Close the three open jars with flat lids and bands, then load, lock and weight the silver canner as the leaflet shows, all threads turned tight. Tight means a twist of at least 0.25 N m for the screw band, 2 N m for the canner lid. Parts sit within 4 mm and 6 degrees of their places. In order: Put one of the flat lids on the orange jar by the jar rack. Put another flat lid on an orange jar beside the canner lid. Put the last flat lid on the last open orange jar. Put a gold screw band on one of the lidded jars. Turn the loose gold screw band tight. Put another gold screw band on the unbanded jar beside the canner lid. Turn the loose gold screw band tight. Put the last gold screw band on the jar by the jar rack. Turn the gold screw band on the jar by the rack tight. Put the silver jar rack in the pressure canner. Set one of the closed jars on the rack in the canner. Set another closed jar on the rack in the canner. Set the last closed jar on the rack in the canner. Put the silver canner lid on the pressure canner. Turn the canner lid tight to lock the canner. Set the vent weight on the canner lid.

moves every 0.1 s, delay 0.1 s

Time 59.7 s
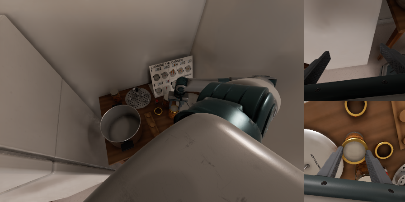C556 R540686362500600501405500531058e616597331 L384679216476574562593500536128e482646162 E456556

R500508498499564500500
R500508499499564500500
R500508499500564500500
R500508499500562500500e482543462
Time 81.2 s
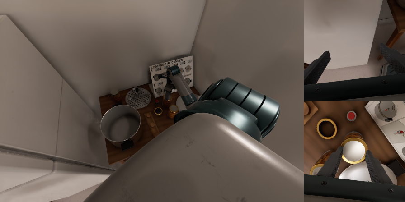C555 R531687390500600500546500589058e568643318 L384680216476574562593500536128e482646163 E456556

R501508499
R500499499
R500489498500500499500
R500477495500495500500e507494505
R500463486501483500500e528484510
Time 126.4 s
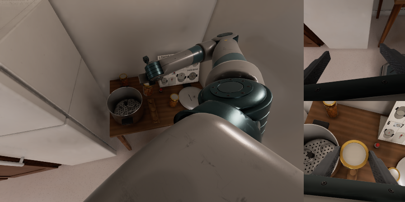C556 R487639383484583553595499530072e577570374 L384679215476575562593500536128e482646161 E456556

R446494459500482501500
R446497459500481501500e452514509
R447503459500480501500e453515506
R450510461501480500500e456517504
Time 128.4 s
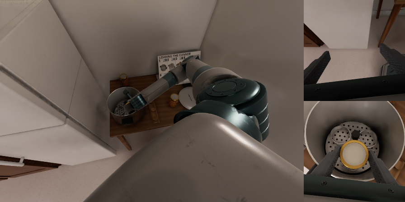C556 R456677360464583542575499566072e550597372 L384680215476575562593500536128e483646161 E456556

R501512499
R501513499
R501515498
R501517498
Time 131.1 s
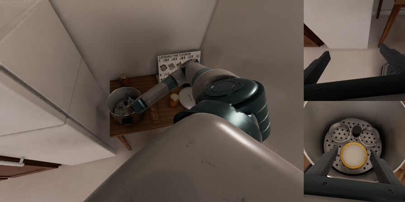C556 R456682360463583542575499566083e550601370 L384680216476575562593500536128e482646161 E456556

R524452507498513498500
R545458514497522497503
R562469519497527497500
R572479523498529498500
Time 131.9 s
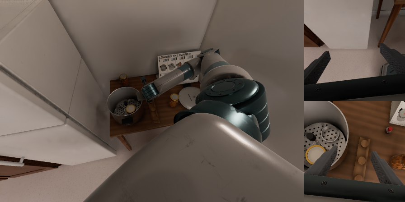C556 R489663371489586550597499523086e569587372 L384679216476574562593500536128e482646161 E456556

R577502523504527498500
R577505523505527498503
R576510522506527499500
R575514522506527499500e530481489
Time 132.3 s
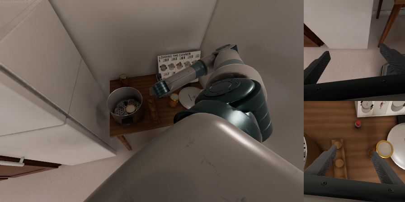C556 R515664379507584554600497491090e584580369 L384679216476574562593500536128e482646161 E456556

R571521521507527499500e521488491
R564526518508526499500
R547530512507521499500
R530527507506515500500
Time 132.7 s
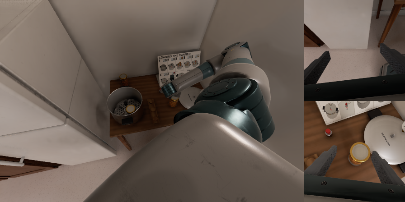C556 R538672387525579556592498461090e593575365 L384679216476575562593500536128e482646161 E456556

R514518502
R505508499502504500500
hold
hold
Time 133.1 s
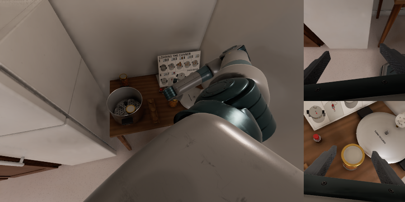C556 R544678388531577556588500452090e592579364 L384680216476575562593500536128e482646161 E456556

R500499499
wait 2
R501507501
R502516504500499499500
R503523505
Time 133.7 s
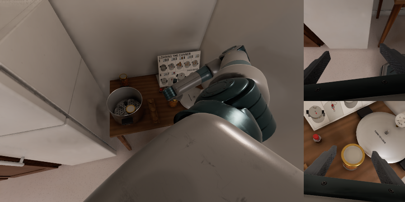C556 R544679388531577556587500451090e592579364 L384680216476575562593500536128e482646161 E456556

R503523505
R503521504
R502517503
R501510502
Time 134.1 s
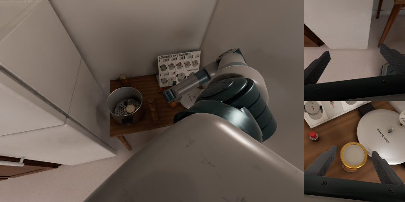C556 R545687390531577556588499452090e590583364 L384680216476575562593500536128e482646161 E456556

hold
hold
R500499498500500500460
R500499498500500500460
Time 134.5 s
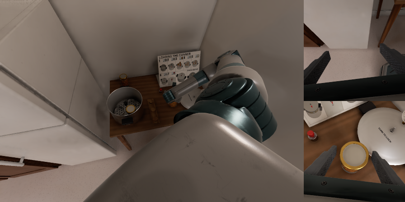C556 R545690391531577556588499452090e589585364 L384680216476575562593500536128e482646161 E456556

R500499498500500500460
R500499499500500500490
R500499499500500500490
R500499499500500500490
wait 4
R499486499
R498472499500499500500
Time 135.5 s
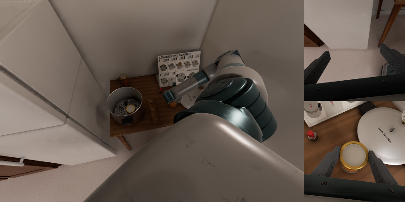C556 R545690391531577556588500452072e589584364 L384680216476575562593500536128e482646161 E456556

R495454500501497500500
R490442499501496500500
R482439498501495500500
R474440499501494500500
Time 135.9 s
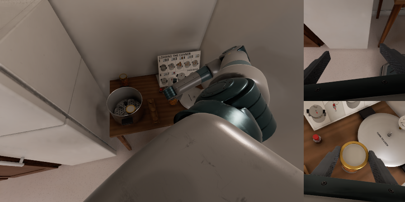C556 R544678391529577556589499454072e593578364 L384679215476575562593500536128e482646161 E456556

R467446500501492499500
R460450500501491500500
R455455500501490500500e482498511
R450459499501490500500e476502514
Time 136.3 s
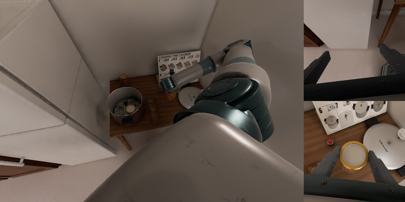C556 R534660391525577558592499462072e593573366 L384679215476575562593500536128e482646161 E456556

R447464498501490500500
R444468498501490500500
R442472498501489501500
R440475498501489501500
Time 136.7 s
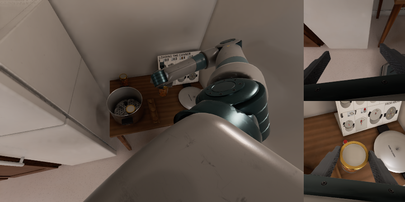C556 R517648391518577561596498473072e583575370 L384679215476575562593500536128e482646161 E456556

R439478498501489501500
R438481498501489500500
R438484498501488500500
R437486498501488500500
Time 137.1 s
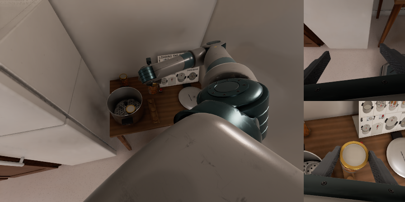C556 R496641391510577563599499485071e569579375 L384679215476575562593500536128e482646161 E456556

R437489497500488501500
R437491497500488501500
R437494497500487501500
R437497497501487501500e454503504
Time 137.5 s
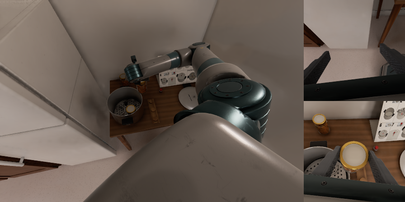C556 R475638391501577563600499499071e553582378 L384679215476575562593500536128e482646161 E456556

R439505497501486500500
R445514497501486500500
R463529497500489500500
R482541497
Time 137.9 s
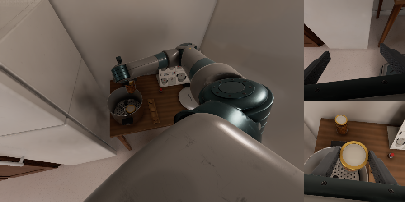C556 R455640391492577563599499515071e539584379 L384679215476575562593500536128e483646161 E456556

R497550497
R502553497
R502554498
R501553498
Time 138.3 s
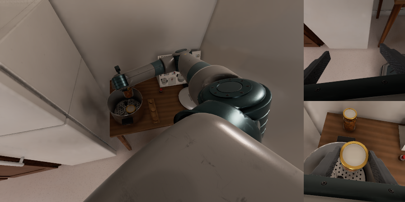C556 R450656390488577563598499520072e537591376 L384679215476575562593500536128e483646161 E456556

R502547498
R502538497
R503523497
hold
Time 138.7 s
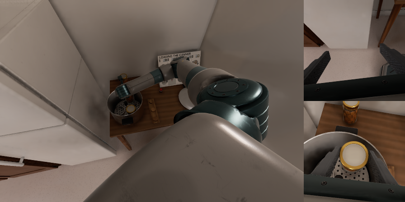C556 R450673390488577563598499520071e536599372 L384679215476575562593500536128e483646161 E456556

R502501498
hold
hold
R500502498
R501506498501501500500
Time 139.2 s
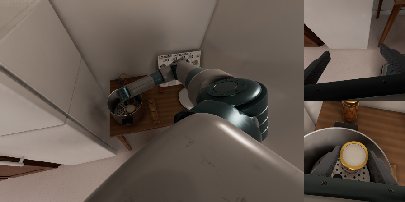C556 R450676390488577562598499520071e536600371 L384679215476575562593500536128e483646161 E456556

R501511498
R501511499
R500513498
R501515498
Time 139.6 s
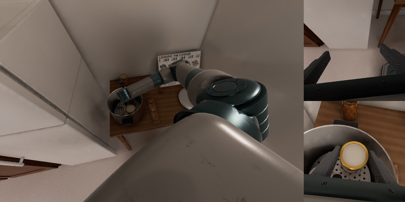C556 R450679390488577563598499519071e535602370 L384679215476575562593500536128e483646161 E456556

R501517498
R501516498
R500510499
R500504498
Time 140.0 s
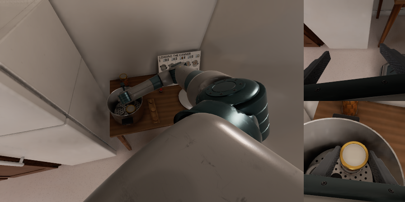C556 R450686390488577563598499519071e535605369 L384679215476575562593500536128e483646161 E456556

hold
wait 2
R500498499500500500500
hold
hold
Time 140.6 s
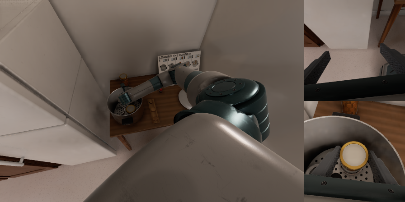C556 R450687390488576563598499519071e534606368 L384679215476575562593500536128e482646161 E456556

hold
R501497498
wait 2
R500497499
R500497499500500500511
R500499500
hold
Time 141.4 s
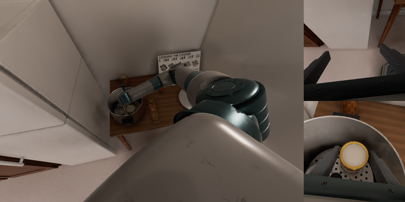C556 R450686390488576563598500519082e535605368 L384679215476575562593500536128e483646161 E456556

R501494499
R501483499
R501468499
R501457500500499500503
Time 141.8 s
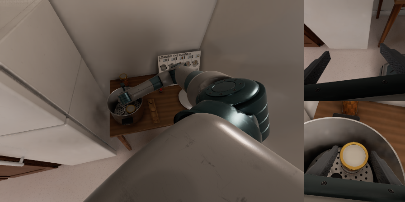C556 R450685390488577563598500519082e535605369 L384679215476575562593500536128e483646161 E456556

R496455512501498500500
R489462531502496500500
R482473550502495501500
R478484561503494501503
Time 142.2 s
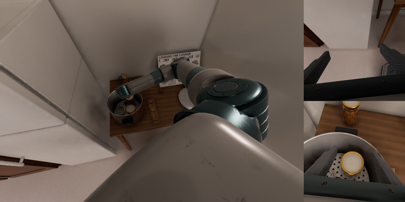C556 R449671394487576564598499521085e536598373 L384679216476574562593500536128e482646161 E456556

R476492566503494501500
R476497567503494501500
R476502567503494501500
R476506567503494502500
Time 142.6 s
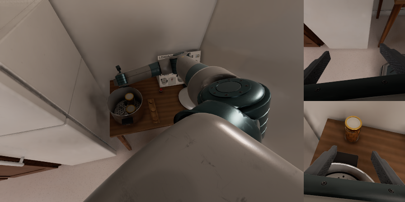C556 R441668415482574565596499528088e534593375 L384679215476575562593500536128e482646161 E456556

R477512565504495502500
R477517563504495502500
R481521552503496501500
R486521538503496501500
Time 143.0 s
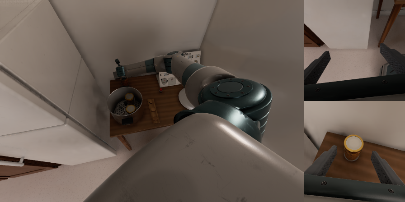C556 R433671438477572566594500533088e525593375 L384679215476575562593500536128e483646161 E456556

R492517521
R497510509
hold
hold
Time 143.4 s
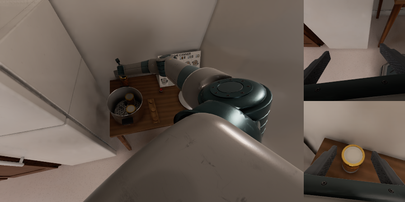C556 R429678448474570567593500536088e517595372 L384679215476575562593500536128e483646161 E456556

R501499499
hold
R500501500
R499508503
R498516506
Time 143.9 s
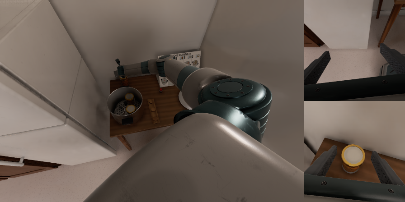C556 R429678449474570567593500536088e517596372 L384679215476575562593500536128e483646161 E456556

R497521507
R496522507
R497520506
R498516505
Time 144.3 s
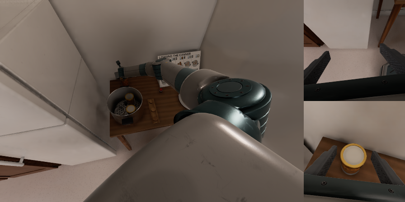C556 R428685451474570567593500536088e511599369 L384679215476575562593500536128e483646161 E456556

R499510502
hold
R501500499
R501498499500501500460
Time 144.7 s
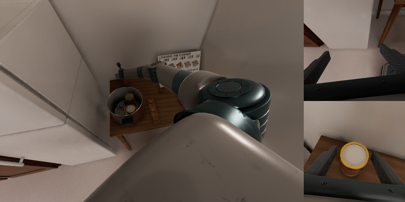C556 R427689453474570567593500536088e506601366 L384679215476575562593500536128e483646161 E456556

R501498499500500500460
R500498499500500501460
R500498499500500500490
R500498499500500500490
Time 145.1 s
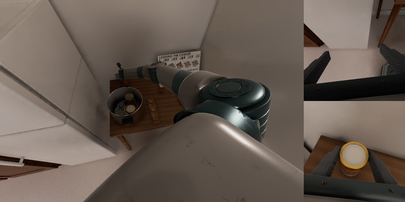C556 R427689453474570567593500536072e506601366 L384679215476575562593500536128e483646161 E456556

R500498499500500500490
hold
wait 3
R500485498
R500471498
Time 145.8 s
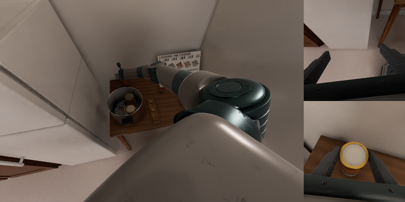C556 R427689453474570567593500536072e506601366 L384679215476575562593500536128e483646161 E456556

R500453496501498500500
R500441490501497501500e532469524
R500436483501495501500
R500437476500495501500
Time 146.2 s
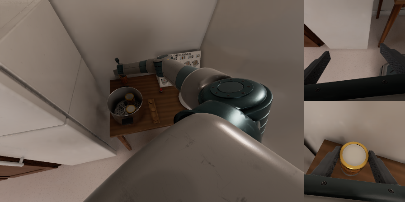C556 R427676451473570566593499538072e514595371 L384679215476575562593500536128e483646160 E456556

R500442469500494500500
R499446463500493501500
R499451456501492501500
R499455452501492501500
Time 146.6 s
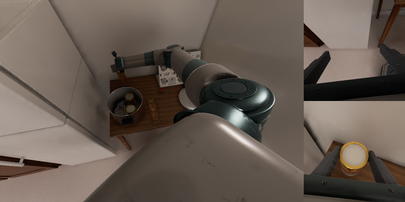C556 R427658440469571564590500544072e526585377 L384680215476575562593500536128e483645160 E456556

R499460447501491501500
R499464444501491501500
R498469442500490501500
R498473440500490500500
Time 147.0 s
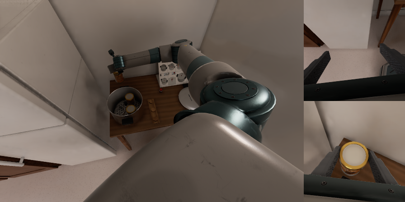C556 R427646423462570560585500553072e534580380 L384680215476574562593500536128e483646160 E456556

R499477439500490500500
R499481437501490500500
R499484436501490501500
R499488435501490501500
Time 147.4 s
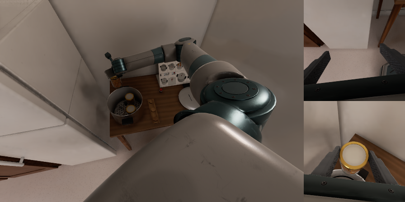C556 R427640403456570556578499563072e539578380 L384680215476575562593500536128e483646161 E456556

R499491435500490501500
R499496435500489501500
R499503437500488501500
R500513443500488500500
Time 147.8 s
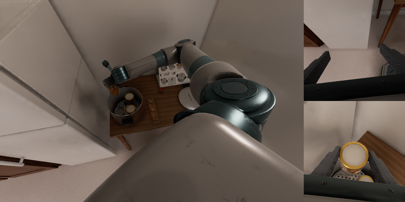C556 R426638382449570550570500571071e539580380 L384680215476575562593500536128e483646161 E456556

R500528460500491500500
R500541478e497522492
R501550492e498524491
R501553498
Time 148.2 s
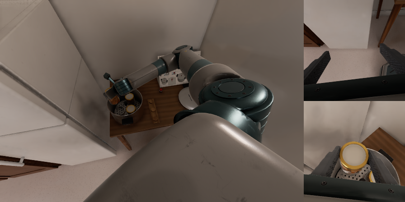C556 R426649370444570545563500578072e538586378 L384680215476575562593500536128e483646161 E456556

R502554498
R501552498
R502546498
R501536498
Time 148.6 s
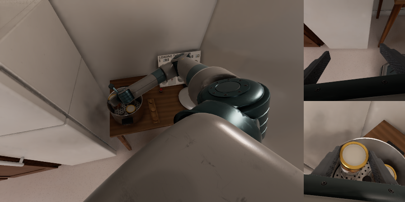C556 R426667370444570545563500578072e537595374 L384679215476575562593500536128e483646161 E456556

R501522498
hold
hold
hold
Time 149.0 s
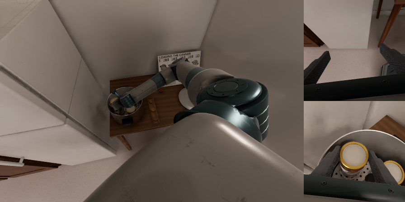C556 R426676370445570545563500578071e537600371 L384679215476575562593500536128e483646161 E456556

hold
R501502499
R501507499
R501511499
R501512499
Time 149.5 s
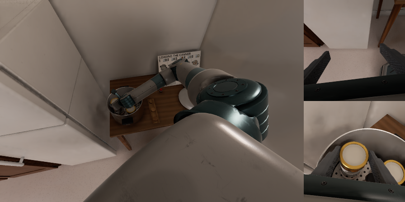C556 R426678370445570545563500578071e537601371 L384679215476575562593500536128e483646161 E456556

R501513499
R501515498
R501516498
R501516498
